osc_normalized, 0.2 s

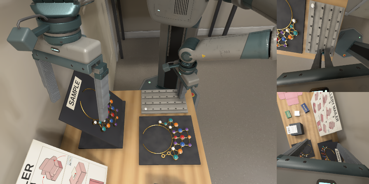R 809 -30 352, 25 0 -97, 0 -100 0, 128. L 436 158 25, 0 0 -100, -74 -67 0, 11. Base. Camera 961 211 697, -55 -28 -79, -40 91 -5

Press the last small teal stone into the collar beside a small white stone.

[0.000, 0.000, 0.000, 0.000, 0.000, 0.000, -1.00, 0.091, 0.012, 0.044, 0.000, 0.000, 0.000, 1.00, 0.000, 0.000, 0.000]
